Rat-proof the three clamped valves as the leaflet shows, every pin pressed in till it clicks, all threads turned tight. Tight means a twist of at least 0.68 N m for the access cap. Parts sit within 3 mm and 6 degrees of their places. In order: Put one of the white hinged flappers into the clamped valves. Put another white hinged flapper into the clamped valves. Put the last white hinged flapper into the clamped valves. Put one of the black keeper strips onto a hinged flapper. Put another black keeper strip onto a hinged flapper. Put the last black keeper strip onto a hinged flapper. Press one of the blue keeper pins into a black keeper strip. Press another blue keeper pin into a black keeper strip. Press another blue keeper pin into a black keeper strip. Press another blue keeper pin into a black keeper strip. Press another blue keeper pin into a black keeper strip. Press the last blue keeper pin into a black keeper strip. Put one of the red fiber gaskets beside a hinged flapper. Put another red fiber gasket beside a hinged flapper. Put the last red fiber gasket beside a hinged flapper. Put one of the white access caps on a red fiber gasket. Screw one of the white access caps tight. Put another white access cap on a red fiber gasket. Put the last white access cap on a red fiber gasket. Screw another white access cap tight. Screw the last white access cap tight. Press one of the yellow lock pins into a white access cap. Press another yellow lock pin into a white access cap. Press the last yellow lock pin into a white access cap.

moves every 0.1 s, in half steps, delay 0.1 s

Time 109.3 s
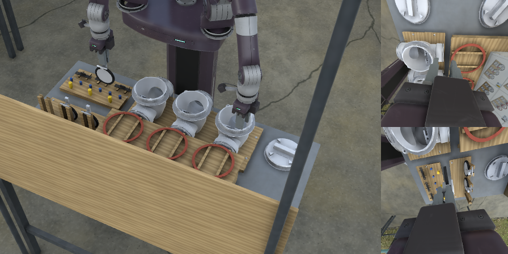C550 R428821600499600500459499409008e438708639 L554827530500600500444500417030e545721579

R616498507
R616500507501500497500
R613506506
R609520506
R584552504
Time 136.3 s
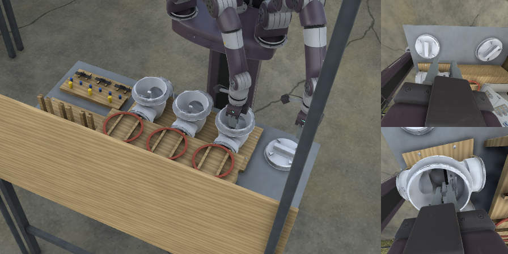C550 R552861559500600500459500409021e533748597 L605827518500600500444500417030e596721567

hold
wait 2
R499478503
R494456506500502500500
R476438515500510500500
R453434531500520500528
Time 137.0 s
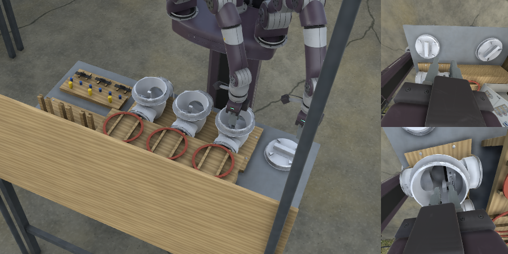C550 R550853560500600500457500410021e531742599 L605827518500600500444500417030e596721567

R429452546500526500500
R413476557500528500500
R402490563503530501500
R401496564503530501500
R402498563501530502500
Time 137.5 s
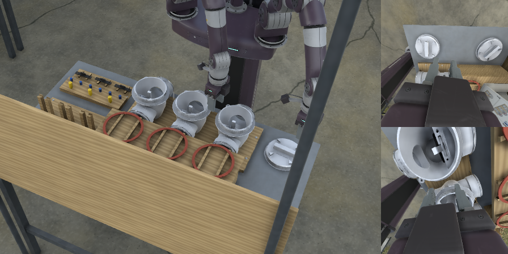C550 R529847573501600500436500423049e518729605 L605827518500600500444500417030e596721567

R404498562501530502500
R404498562501528502500
R402500563501528502500
R402500563501530502500
R402500563501530502500
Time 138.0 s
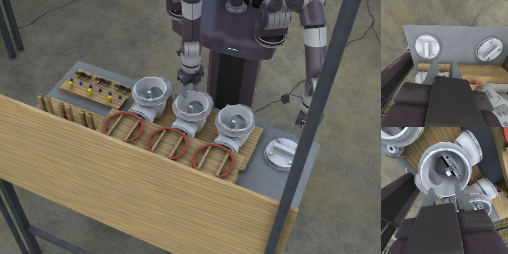C550 R504847588501600500418500442049e502723610 L605827518500600500444500417030e596721567

R405500564501528502500
R403500565501528502500
R402500563501530502500
R402502563501530502500
R404504562500530500500e421502539
